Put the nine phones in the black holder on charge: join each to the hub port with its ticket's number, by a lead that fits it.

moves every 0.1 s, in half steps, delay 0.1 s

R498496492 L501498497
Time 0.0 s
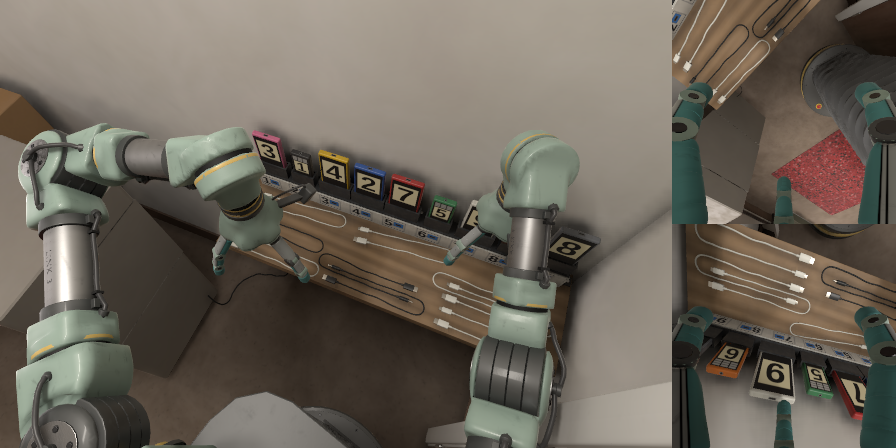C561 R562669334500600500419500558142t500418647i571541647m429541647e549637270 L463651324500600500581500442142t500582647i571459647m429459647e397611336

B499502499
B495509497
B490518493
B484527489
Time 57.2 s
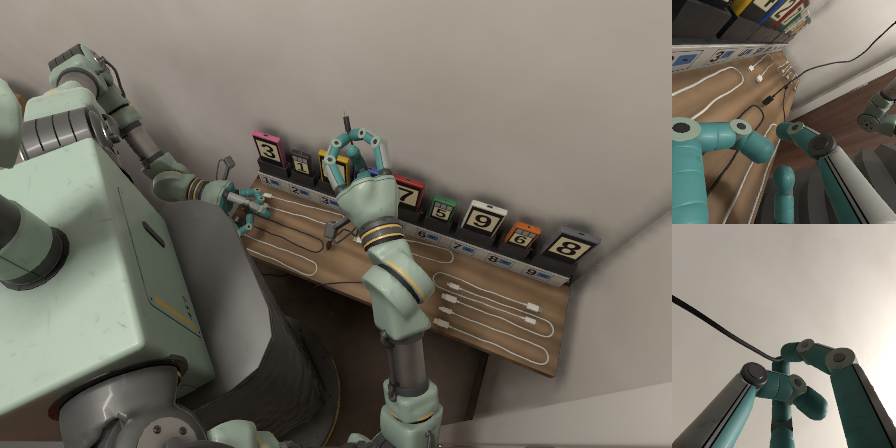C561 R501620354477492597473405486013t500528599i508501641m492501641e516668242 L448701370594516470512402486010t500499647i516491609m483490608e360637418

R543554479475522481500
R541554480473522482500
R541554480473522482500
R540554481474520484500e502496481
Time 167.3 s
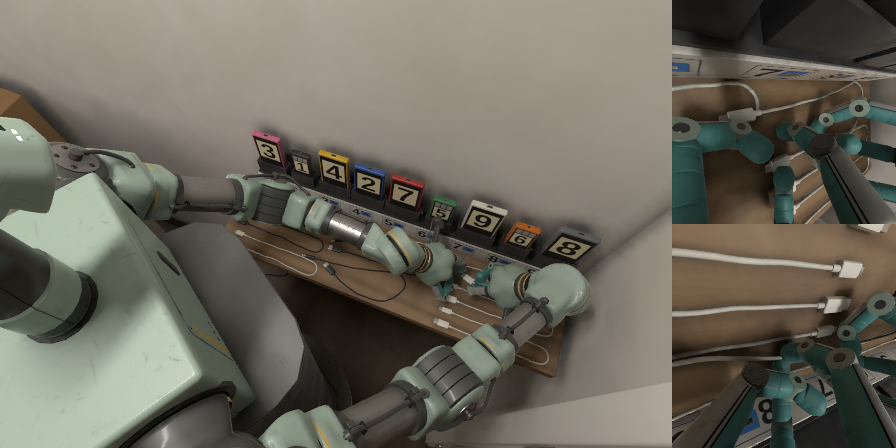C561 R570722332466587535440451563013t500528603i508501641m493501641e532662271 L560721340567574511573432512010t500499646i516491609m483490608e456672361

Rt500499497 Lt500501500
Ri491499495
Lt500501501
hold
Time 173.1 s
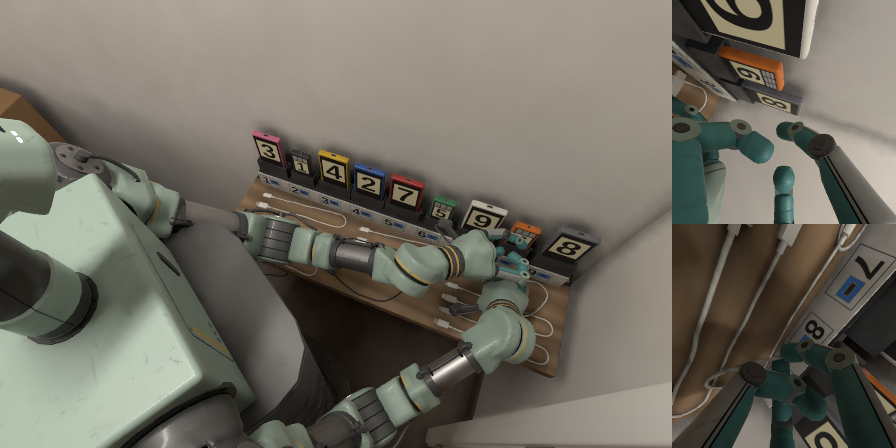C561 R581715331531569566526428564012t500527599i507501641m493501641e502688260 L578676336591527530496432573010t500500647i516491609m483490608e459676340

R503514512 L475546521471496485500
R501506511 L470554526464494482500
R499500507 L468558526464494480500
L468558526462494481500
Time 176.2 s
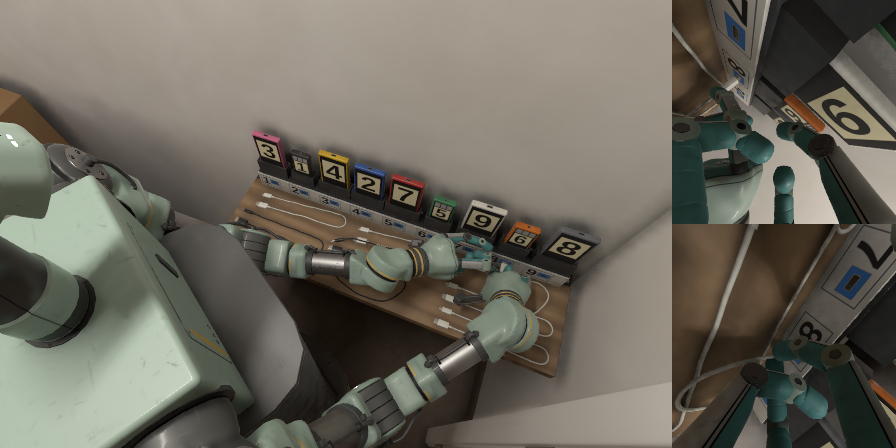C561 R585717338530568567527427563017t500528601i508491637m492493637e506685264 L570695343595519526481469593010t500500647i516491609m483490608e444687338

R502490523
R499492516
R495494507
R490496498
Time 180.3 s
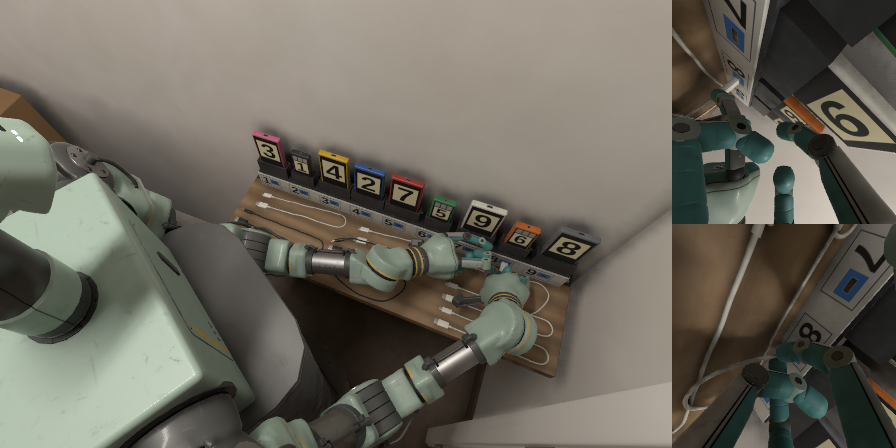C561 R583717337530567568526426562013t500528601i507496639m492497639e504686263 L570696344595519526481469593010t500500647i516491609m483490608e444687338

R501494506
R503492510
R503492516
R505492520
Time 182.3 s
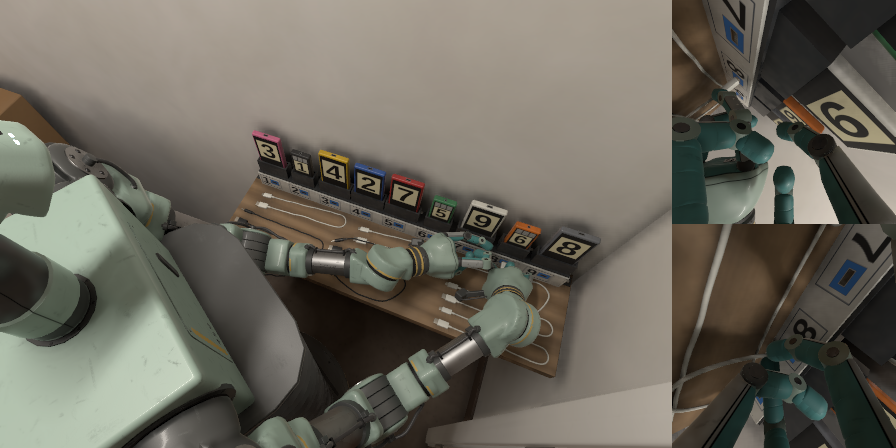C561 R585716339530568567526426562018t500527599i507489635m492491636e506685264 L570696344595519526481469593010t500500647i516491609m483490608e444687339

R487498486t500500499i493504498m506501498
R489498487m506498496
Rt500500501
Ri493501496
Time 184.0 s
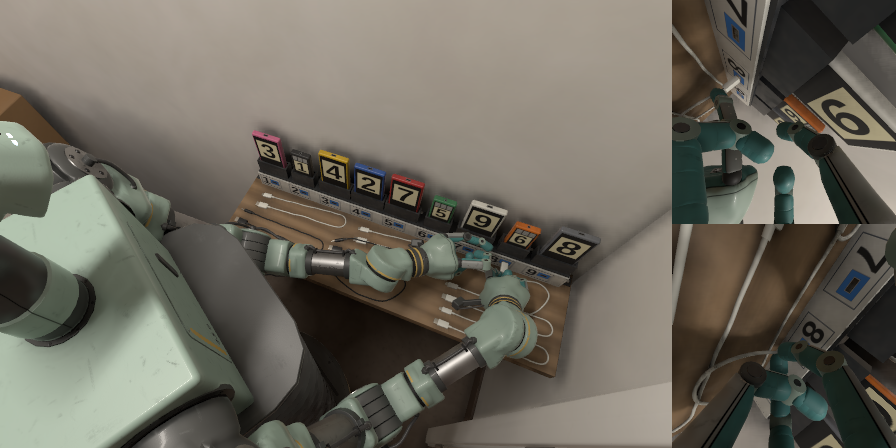C561 R583716335530567567526426562010t500527599i505499645m494497645e504687261 L570695343595519526481469593010t500500647i516491609m483490608e444687338

R499496512
R501496515
R503494521
R504494527
R507492532
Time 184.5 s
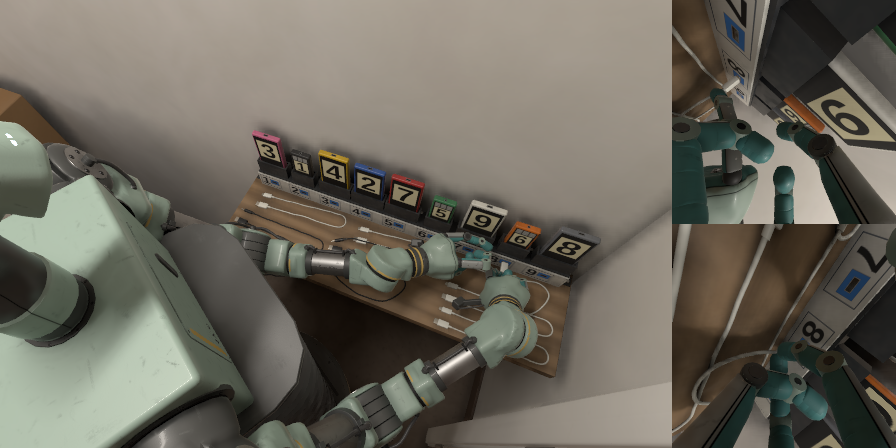C561 R583716335530568567526426562011t500527599i506497645m494496644e505686262 L570695343595519526481469593010t500500647i516491609m483490608e444687338

R508492536i495506498
R508494540i495508498m508507499
R510494544t500501501i494510499
R509494547
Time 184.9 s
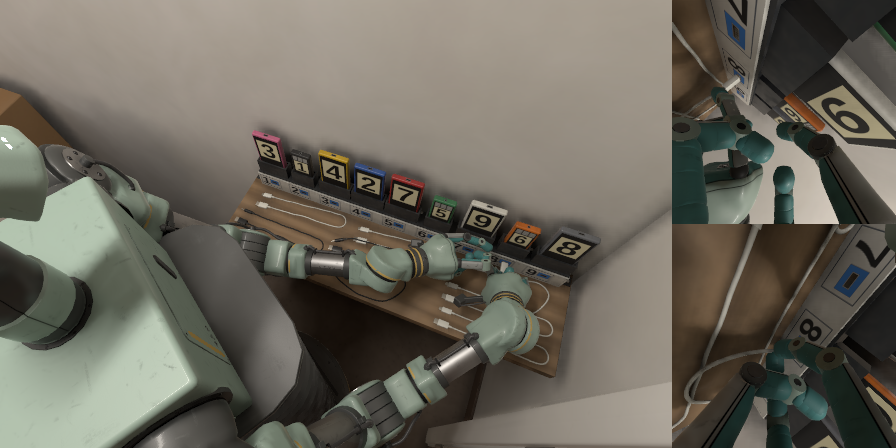C561 R585716337531568566527427563017t500527599i508492641m496490641e506685264 L570695343595519526481469593010t500500647i516491609m483490608e444686339

R508494549t500501502
R510494553t500500501i494511502e512482534
R509494556
R509496556
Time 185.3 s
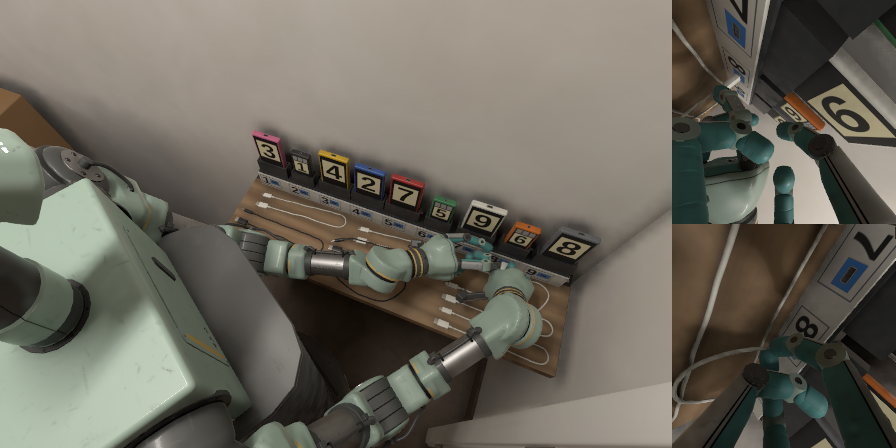C561 R586715338530569566527427564025t500528601i509486638m497483636e508683266 L569695343595519526481469593010t500500647i516491609m483490608e444687339

R508496554
R507498552
Rt500500499
R506500548m503513506
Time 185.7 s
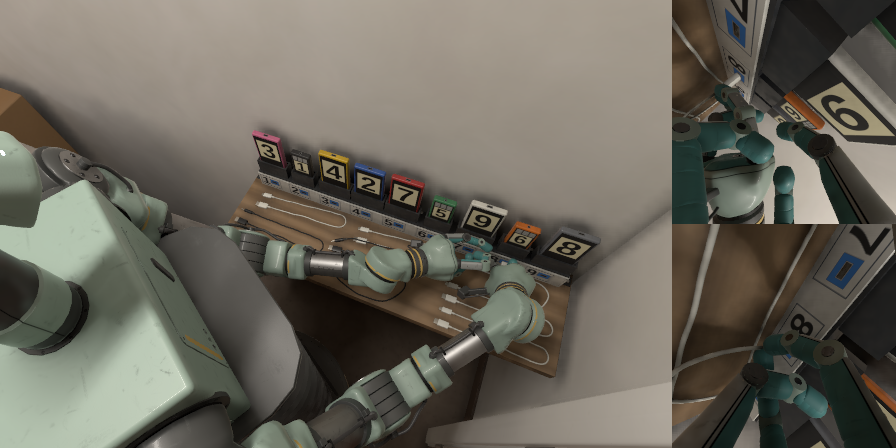C561 R586714340530570565527428564030t500528601i510482636m497479634e509682268 L569695343595519526481468593010t500500647i516491609m483490608e444687339

hold
Rt500500501
hold
Ri496511505
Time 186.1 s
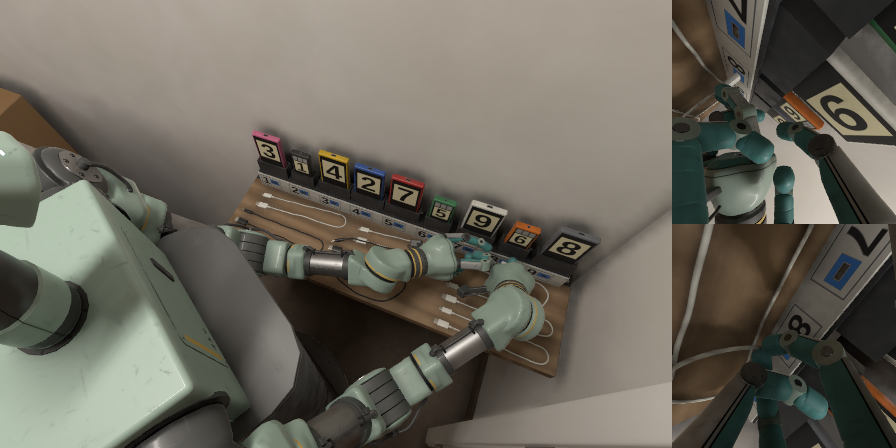C561 R586714340530570565527428565031t500528601i509481635m497478633e509682268 L569695343595519526481468593010t500500647i516491609m483490608e444687339

hold
R507500543
R506502539
R503502534
R500504527
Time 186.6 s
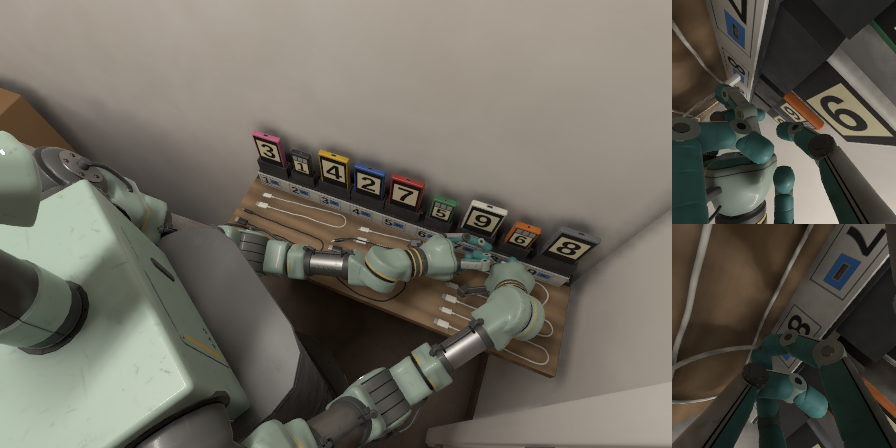C561 R586714340530570565527428564031t500528601i510481635m497478633e509682268 L569695343595519526481468593010t500500647i516491609m483490608e444687339

R495504518
R493506508
R489508501
R487510495t500500501
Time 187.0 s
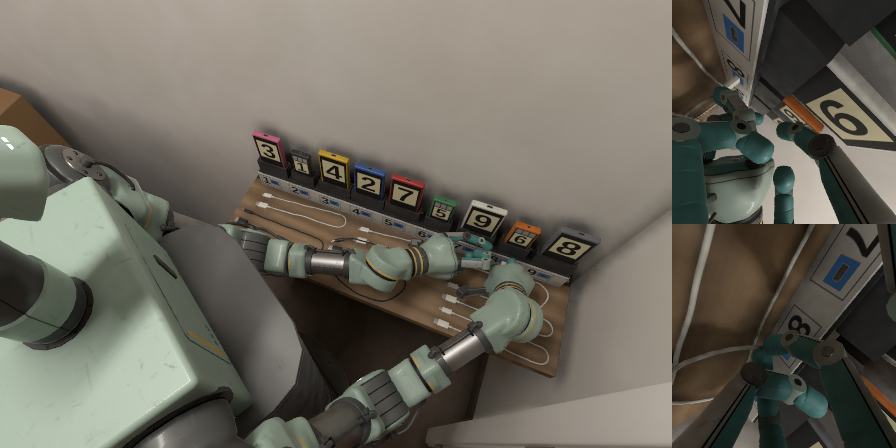C561 R585714340530568566526427563028t500528601i510484637m497481635e507684266 L570695344595519526481469593010t500500647i516491609m483490608e444687339

R487510495
R488508497t500499497m503507503
R489506501t500499497m503504501
Ri496502500m504502500
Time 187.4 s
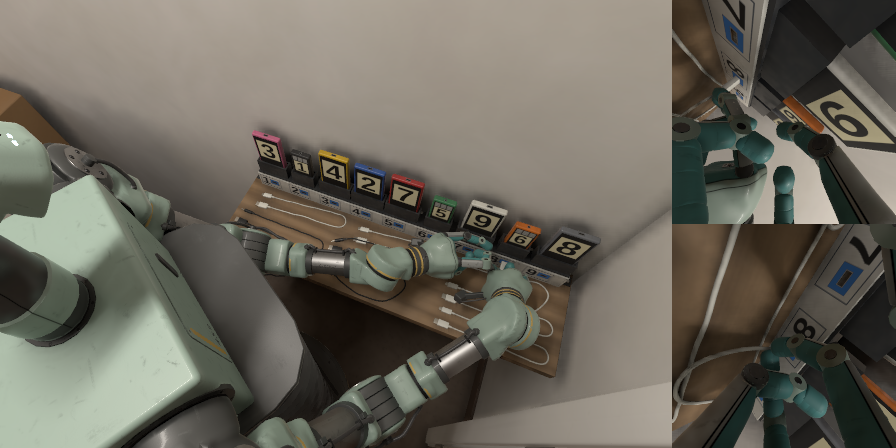C561 R584715338530567567526426562020t500527600i509490640m496487639e506686264 L570695344595519526481469593010t500500647i516491609m483490608e444687339

hold
hold
Ri510505504m491504506
R495504504t500501501i506503500m491504504
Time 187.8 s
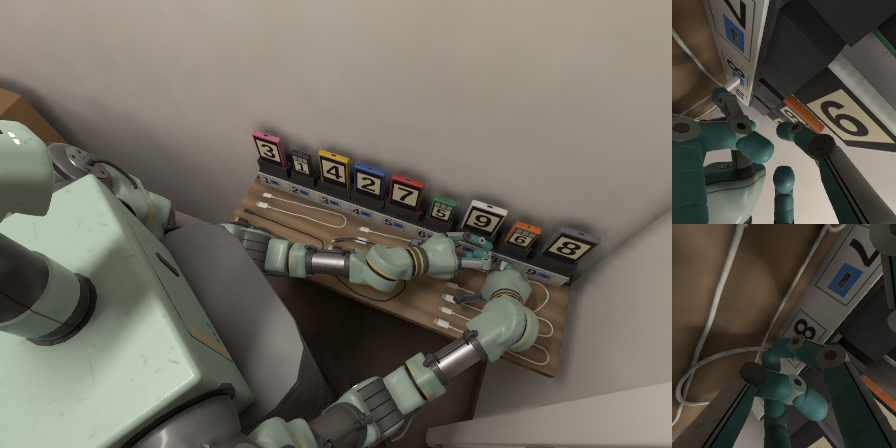C561 R584715338531567568526426562019t500527599i509492641m496488640e505686264 L570695344595519526481469593010t500500647i516491609m483490608e444687338

Rt500501502i506503500
Ri506503499m492504502
Ri508506503m492506503
Rt500499498i506511504m495511503
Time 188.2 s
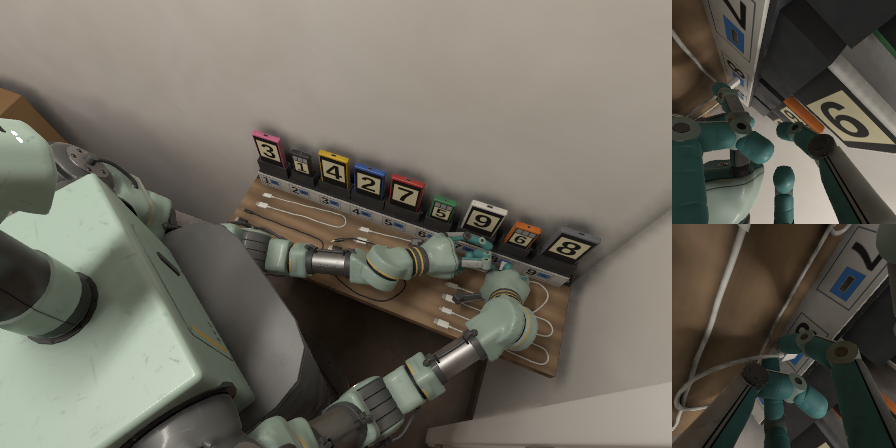C561 R584716338530567568526426562026t500528601i518496642m486493643e505686264 L570696344595519526481469593010t500500647i516491609m483490608e444687338

Ri502511504m496514503
Ri499509502m497513502
Ri498506501m498509501
Ri499503501
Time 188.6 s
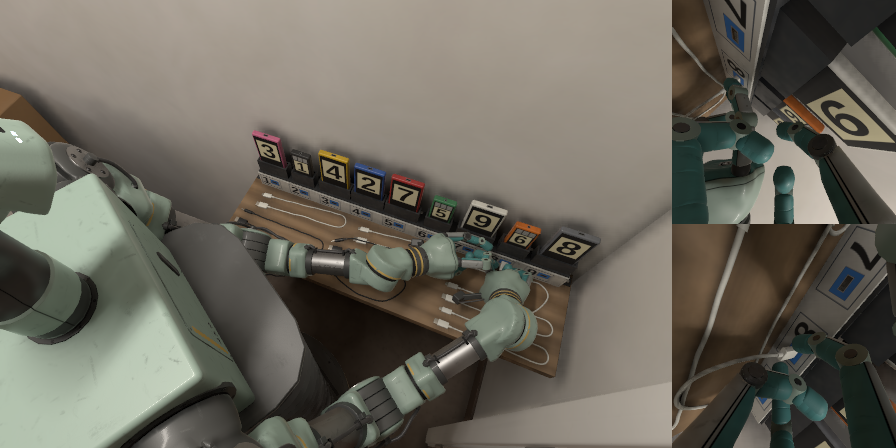C561 R584716338530567568526426562029t500527599i519508646m482508646e505686264 L570695343595519526481469593010t500500647i516491609m483490608e444687338

hold
Rt500501501m500501500
Rt500501502i499501500
Rt500501502
Rt500500502 L496496500
L490498498504502503500
Rt500500501 L482498495511508508500
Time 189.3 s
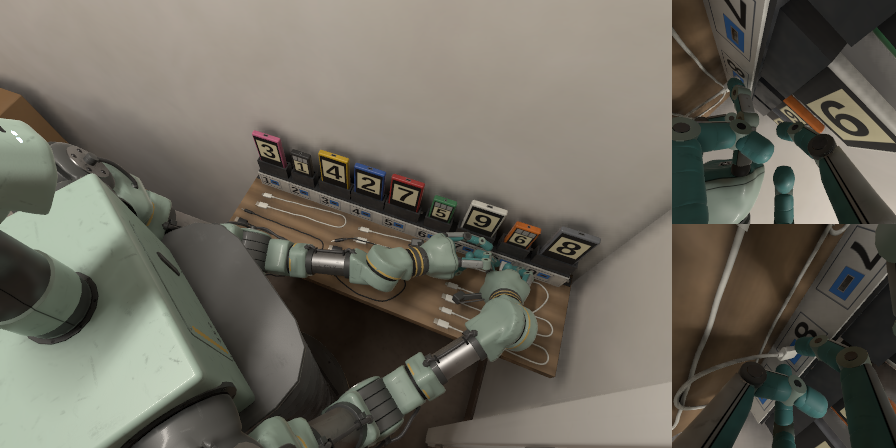C561 R584716338530567568526426562030t500528602i518511647m482510646e505686264 L569695344595519526481468593010t500500647i516491609m483490608e444687339

L471500492519514513500
L463500487527520518500
L457502485531522523500
L454502482532524525500
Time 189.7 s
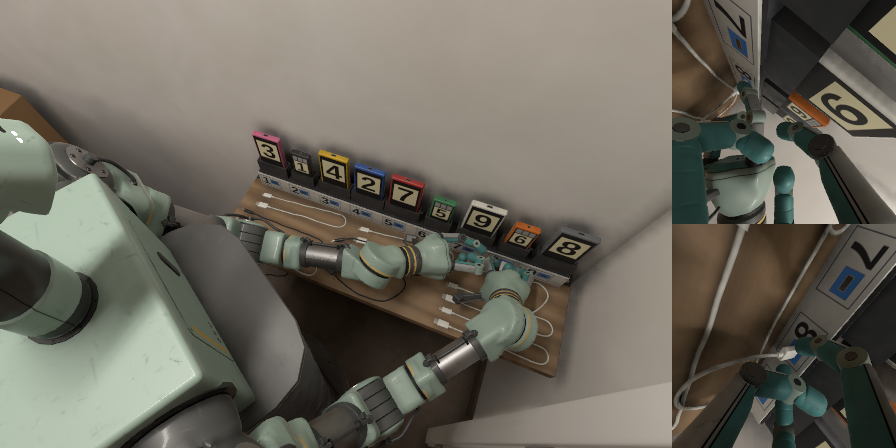C561 R584716338530567568526426562030t500528602i518511647m482510646e505686264 L565696342595525520492456589010t500500647i516491609m483490608e441687347

R496492497 L451504481533526526500
R496484495 L451504481533526526500
R496472491 L453502481535526526500
R492464488500498500500 L454502482535526526500
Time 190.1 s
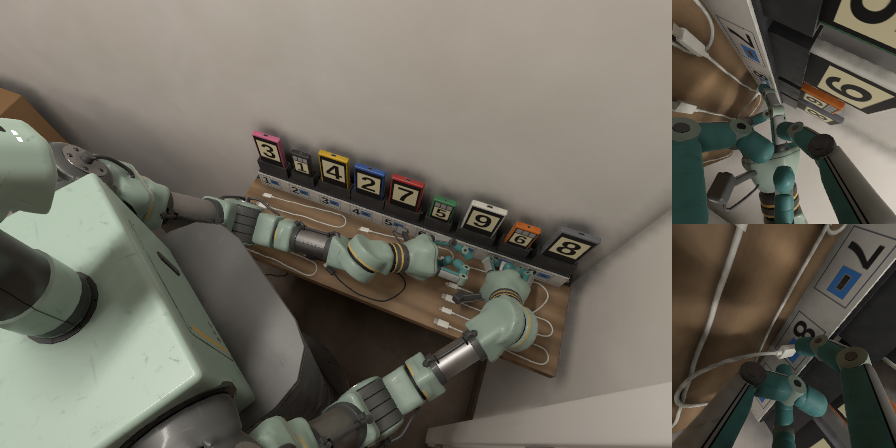C561 R584714338530567568526426562031t500528602i518511647m482510646e505686263 L557697338593535513512440579010t500500647i516491609m483490608e438684358

R489460486500494500500 L455504486535526526500
R481466489497484499500 L457508494533526526500
R474478497497474499500 L461514501533526526500
R469492504496466500500e524490495 L466518512534526528500
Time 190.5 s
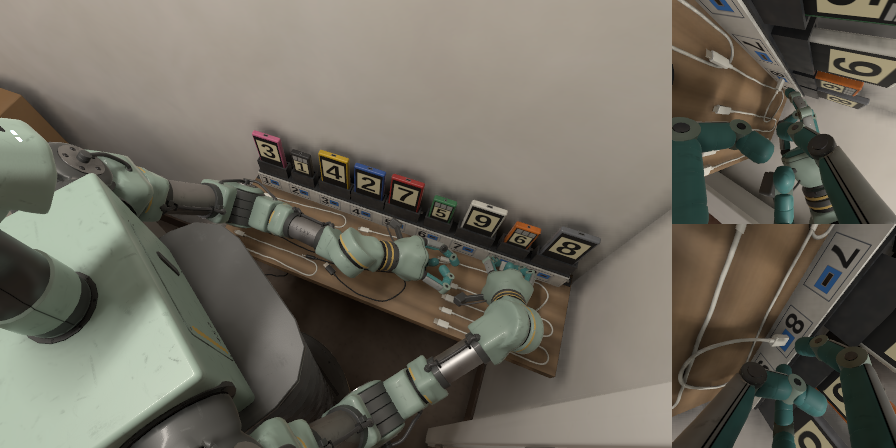C561 R581709336526568569522426564031t500528602i518511647m482510646e506686262 L550699337588547508532430564010t500500647i516491609m483490608e438680367

R464502508496460500500 L469522519535526527500
R461510512494456501500 L471524523535526526500
R460512513494454501500 L472526525535526526500
R460514513494452501500 L471526523533526526500
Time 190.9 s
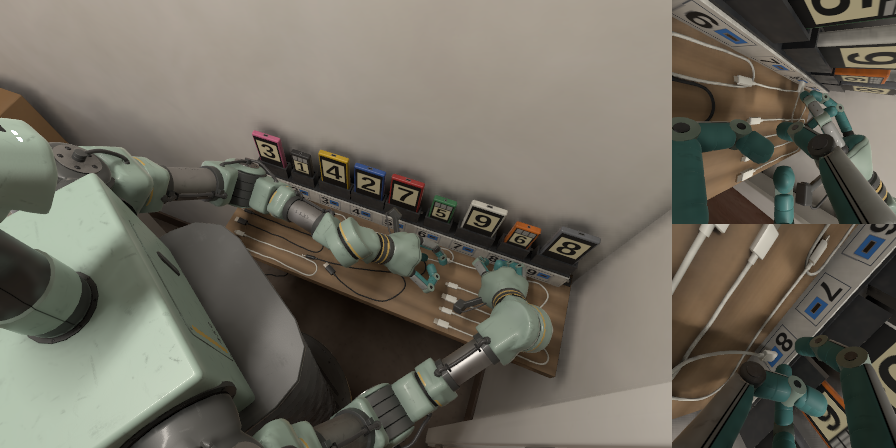C561 R575711338509570571506428570031t500528602i518511647m482510646e510684261 L546704340581558506550425543010t500500647i516491609m483490608e439673376

R460512513495452503500 L472526525533526526500
R460512515495452503500 L473524522533524526500
R460512515494452501500 L474524524532524525500
R462512514496454500500 L477520518528520522500
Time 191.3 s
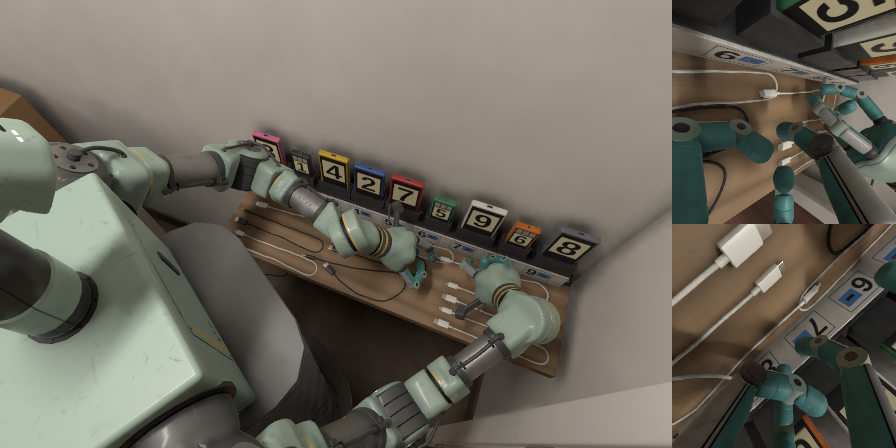C561 R568713340490572568488431571031t500528602i518511647m482510646e516681261 L541708344573568507566428521010t500500647i516491609m483490608e442667382

R462512514496456500500 L483516515521516516500
R468510511496464502500 L488508508514510511500
R475506508496472502500
R482502504498482501500
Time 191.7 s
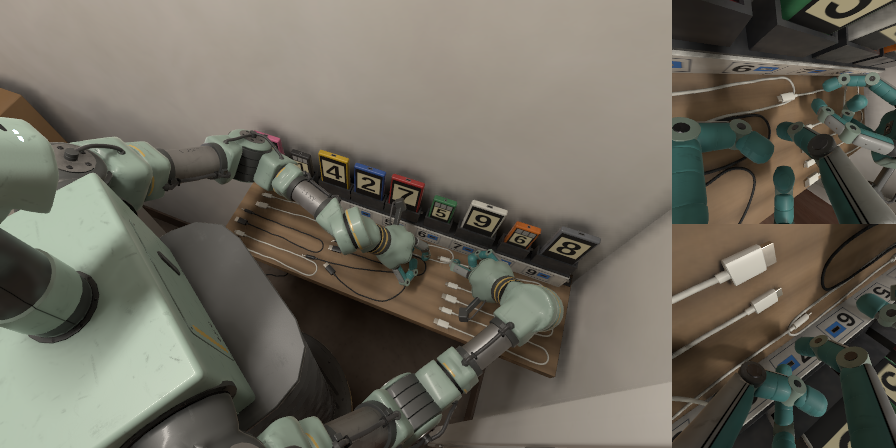C561 R563716342475574563473432568030t500528602i518511647m482510646e520677264 L539711346568573508572431509010t500500647i516491609m483490608e443664384

L496498500
hold
hold
hold
R499502503
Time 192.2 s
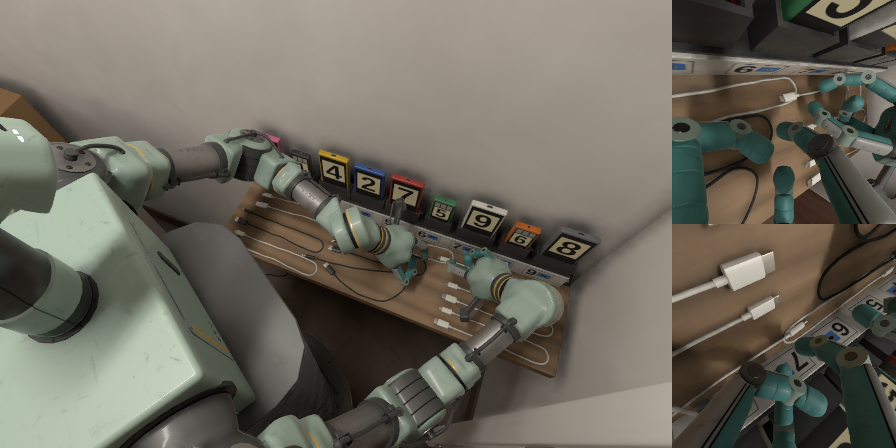C561 R562716342472574562470433568031t500528602i518511647m482510646e520676265 L539711346568573508572431509010t500500647i516491609m483490608e443664384

R500508504499500498500
R501516506
R499522507
R501524506
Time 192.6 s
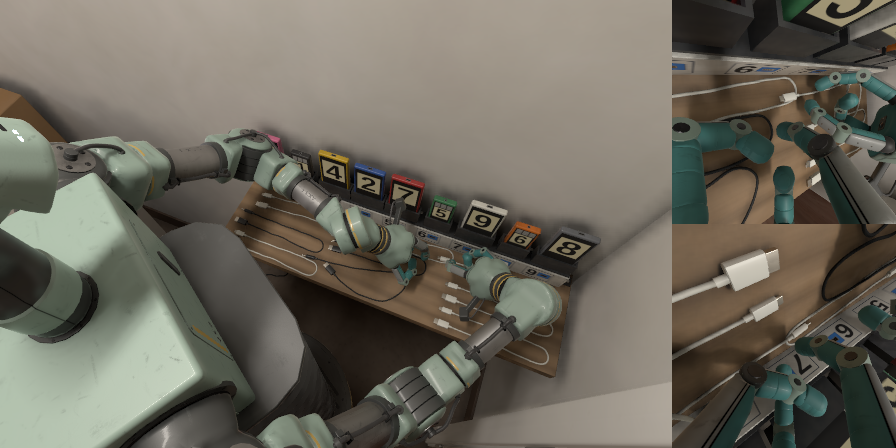C561 R562719344473574561470433568031t500528602i518511647m482510646e520676266 L539711346568573508572431509010t500500647i516491609m483490608e443664384

R500522504
R498516501
R495512494
R491508486500504500500
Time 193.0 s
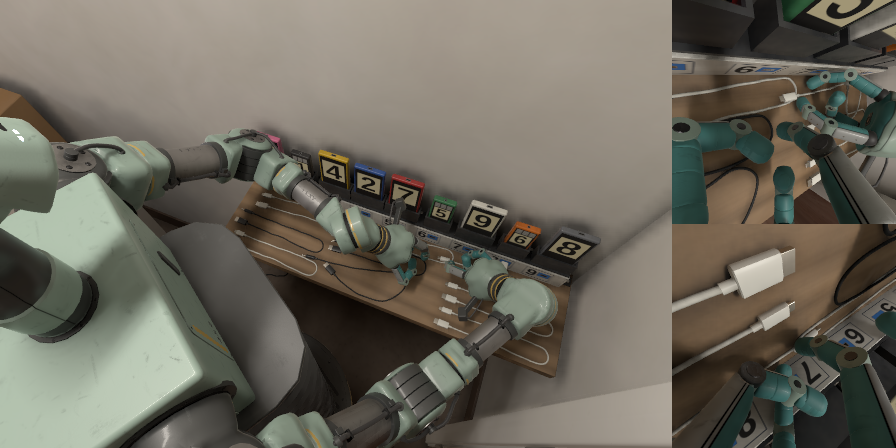C561 R562722344473574561470433568031t500528602i518511647m482510646e520675267 L539711346568573508572431509010t500500647i516491609m483490608e443664384

R489504481e485514492
R488500475500506500500
R484498472500508500500
R483498470500508500500
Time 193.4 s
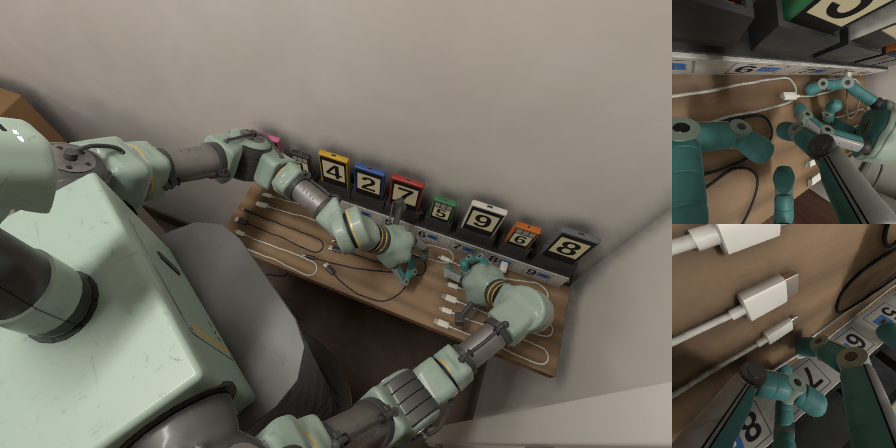C561 R561723341475574562472433569031t500528602i518511646m482511646e517679264 L539711346568573508572431509010t500500647i516491609m483490608e443664384

R483498470500508500500i501498500
R485496474500508500500m501499500
R488492479i501497501m501498501
R489486487i502497501
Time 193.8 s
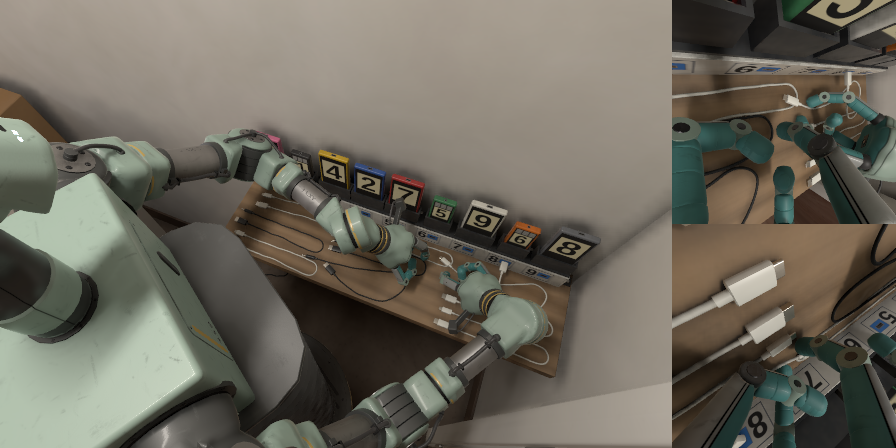C561 R559723337478574563475433570031t500528602i518510647m482510647e513683259 L539711346568573508572431509010t500500647i516491609m483490608e443664384

R492478493500502500500m500499500
R490470498i500500499m500501499
R487466502i499502499
R487466502
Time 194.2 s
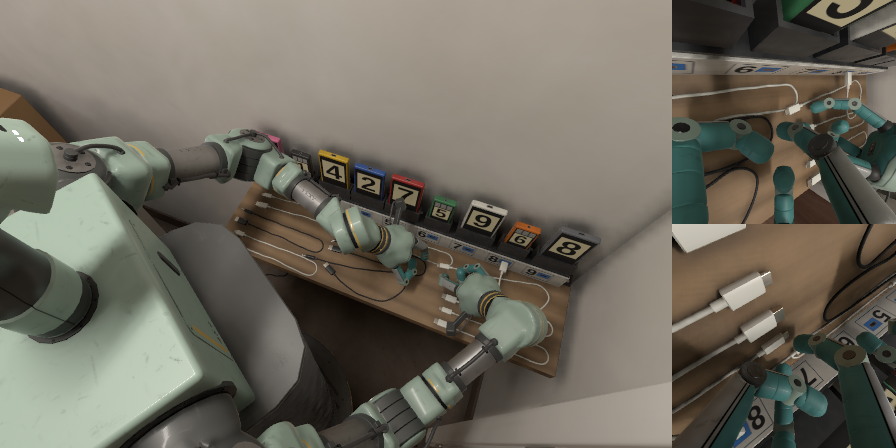C561 R557719336478574563476433570030t500528602i519509647m482510646e513683258 L539711346568573508572431509010t500500647i516491609m483490608e443664384

R489474501i499502500
R491482500
hold
hold
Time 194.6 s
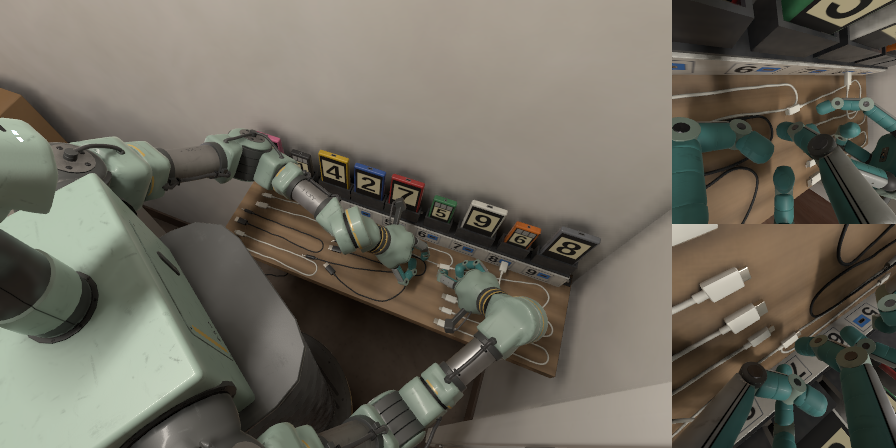C561 R556716336478574563476433570031t500528602i518511647m482510646e513684257 L539711346568573508572431509010t500500647i516491609m483490608e443664384

hold
hold
hold
hold
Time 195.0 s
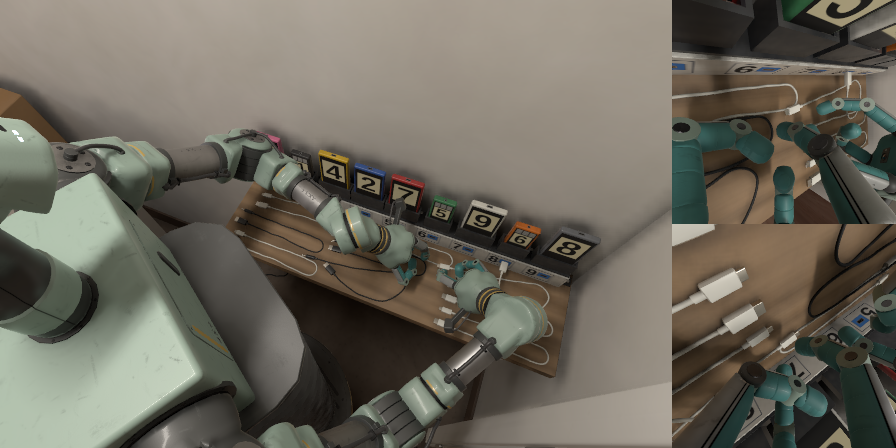C561 R556716336478574563476433570031t500528602i518511647m482511646e513684257 L539711346568573508572431509010t500500647i516491609m483490608e443664384

hold
hold
R501500502499496498500
R504502505497490499500
R510506511497478499500
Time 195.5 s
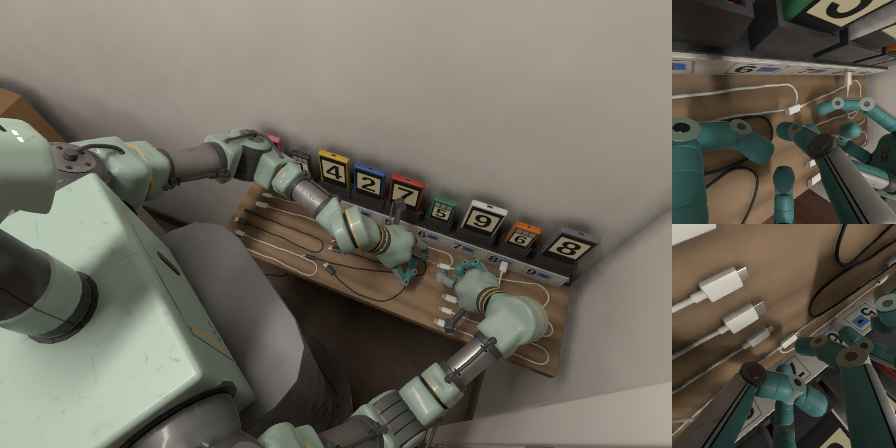C561 R556716337477574563474433570031t500528602i518511647m482511646e514683258 L539711346568573508572431509010t500500647i516491609m483490608e443664384

R512510516496468497500
R517514521496462497500
R515516522496462497500
R510516517496468497500
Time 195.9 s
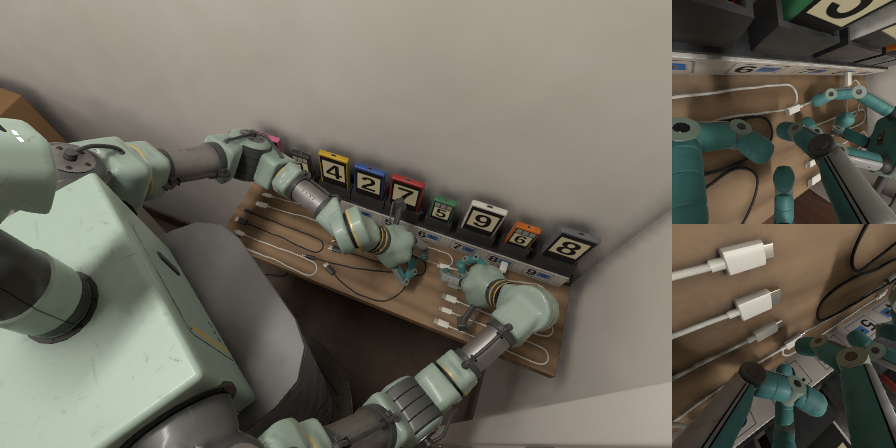C561 R559719339467576556461435565031t500528602i518511647m482511646e521676264 L539711346568573508572432509010t500500647i516491609m483490608e443664384

R505516511497478499500
R502514504
R496512497
R493508490499504498500
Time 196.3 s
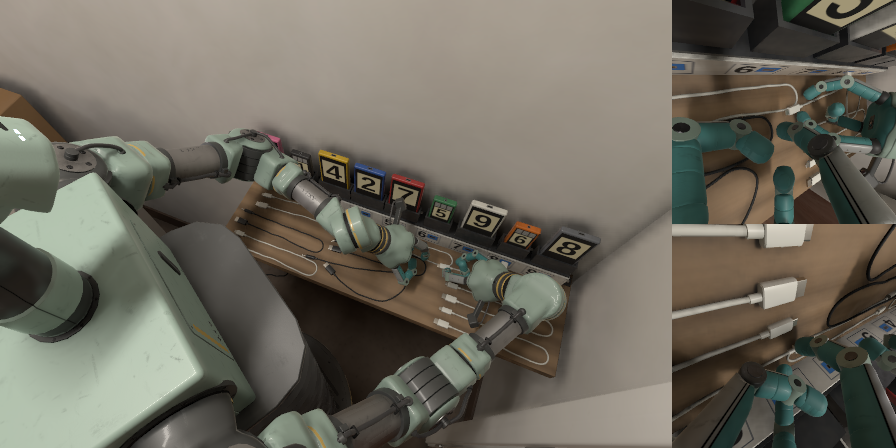C561 R560722341462577552454436561031t500528602i518511647m482511646e525671269 L539711346568573508572431509010t500500647i516491609m483490608e443664384

R489504486499510498500
R485500478500518500500
R481498474500520500500i500499500e465540468
R481496474500520500500i501498500m500499500
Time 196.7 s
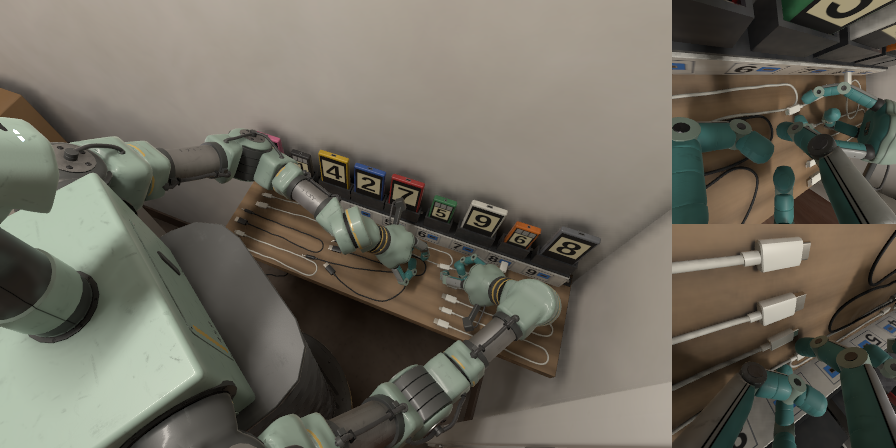C561 R558723338466577554459436565031t500528602i518511647m482511646e521676264 L539711346568573508572431509010t500500647i516491609m483490608e443664384

R484494477500518500500i501497500m500498500
R488486484500514500500i502497500
R491480491m500500501
R490470498i500500501m500501500
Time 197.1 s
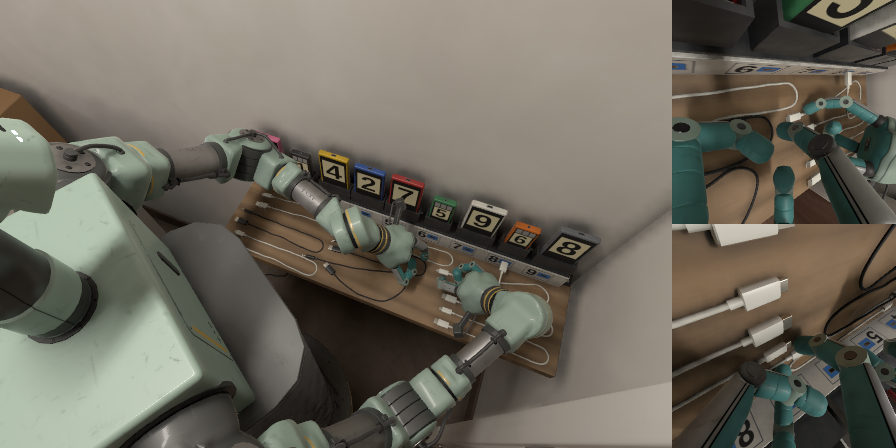C561 R556722335471577557464436568031t500528602i519508646m482510647e517681260 L539711346568573508572431509010t500500647i516491609m483490608e443664384

R487466502i499502500
R487466502
R487472500
hold
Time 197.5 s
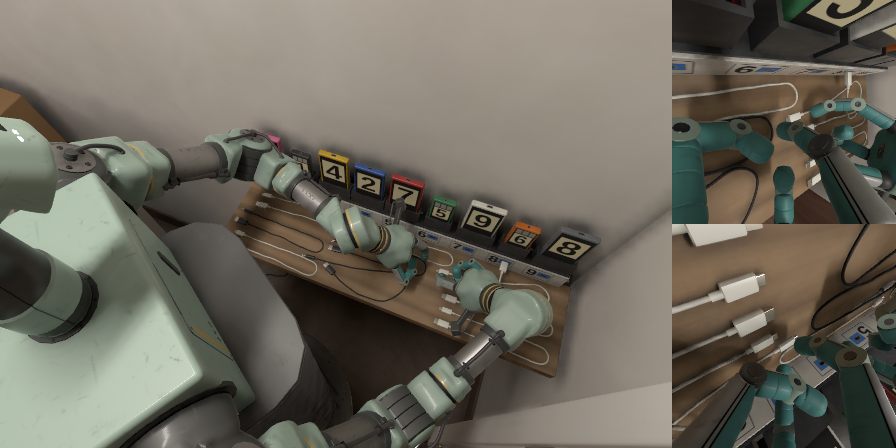C561 R555717336471577557465436568031t500528602i518510647m482511647e516681259 L539711346568573508572431509010t500500647i516491609m483490608e443664384

hold
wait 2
L499498498
L500496496500502500500e499506494
L505496491500504500500e497518484
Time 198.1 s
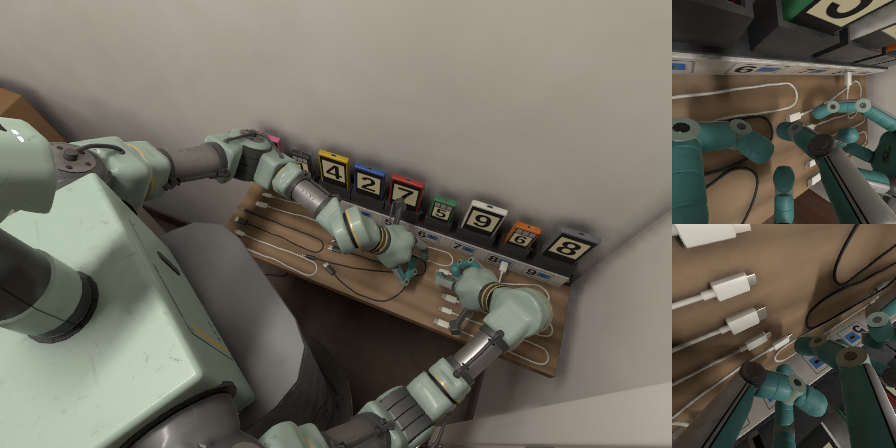C561 R554716336471577557465436568031t500528602i518510647m482511647e516681259 L539711346568573508572431509010t500500647i516491609m483490608e443664384

L510494484500510500500e492532470
L515494480500512500500e488546457
L515496480500516500500e482558444
L511502486502516499500e477562438
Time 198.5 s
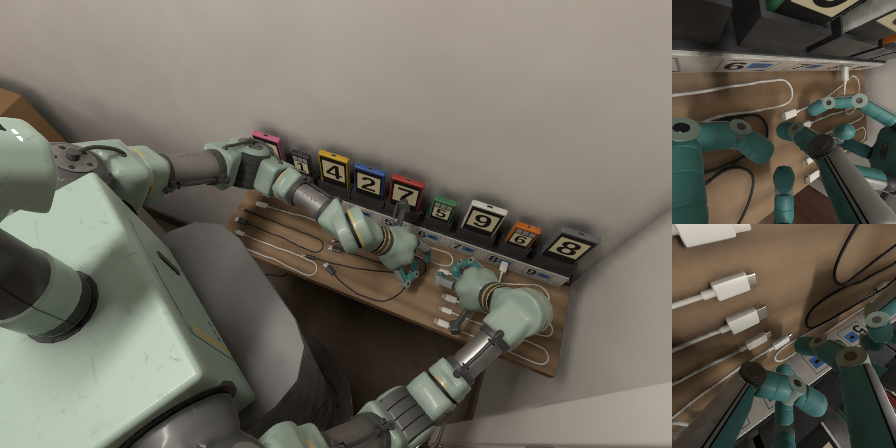C561 R554716336471577557465436568031t500528602i518510647m482511647e516681259 L541711343568573505573432505010t500500647i516491609m483490608e441670378

L505508493502514499500e474560437
L500510500500512500500e476550445
L497510504e482536458
L495506504500504500500e488520475
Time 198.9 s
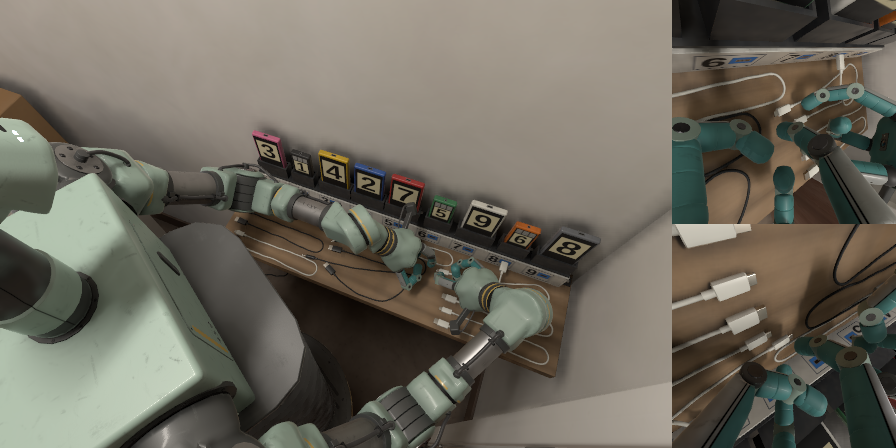C561 R554716336471577557465436568031t500528602i518510647m482511647e516681259 L542712342568573499573432499010t500500647i516491609m483490608e437679369

hold
hold
hold
hold
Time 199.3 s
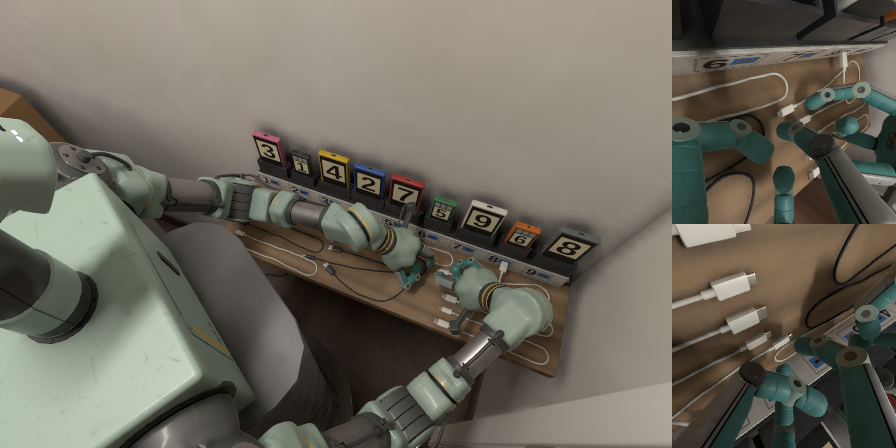C561 R554716336471577557465436568031t500528602i518510647m482511647e516681259 L542713343568573499573432499010t500500647i516491609m483490608e436680367

R498496501499496498500
R501494502498490496500
R504494503494480492500
R507492505490472489500
R508492507489464487500
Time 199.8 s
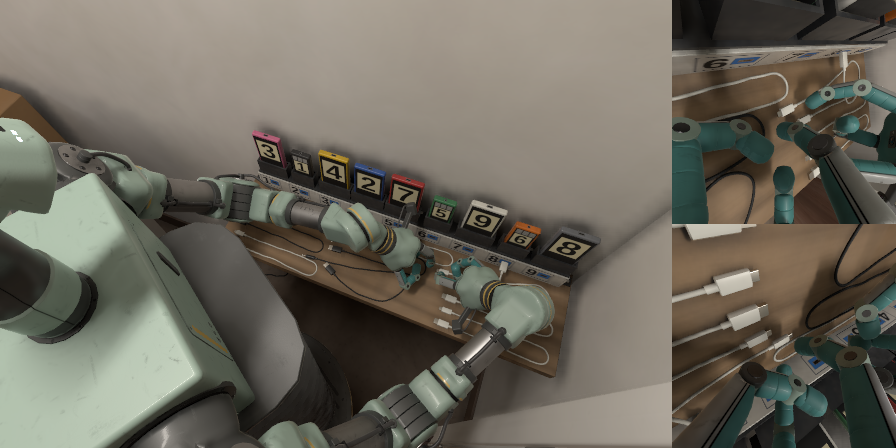C561 R555716336469579554459438567031t500528602i518510647m482511647e519678261 L542713342568573499573432499010t500500647i516491609m483490608e436680367

R509490509489458486500
R508492507488456484500
R508490507485454483500
R508490507485456483500
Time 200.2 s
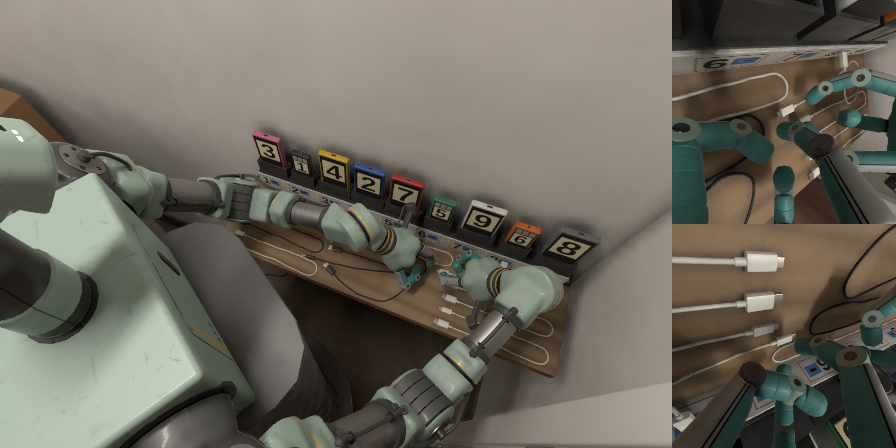C561 R556715337465584541440446559031t500528602i518510647m482511647e525672267 L542713343568573499573432499010t500500647i516491609m483490608e436680367

R507490510486456485500
R509490509488456484500
R509490509488454484500
R506490508488456484500
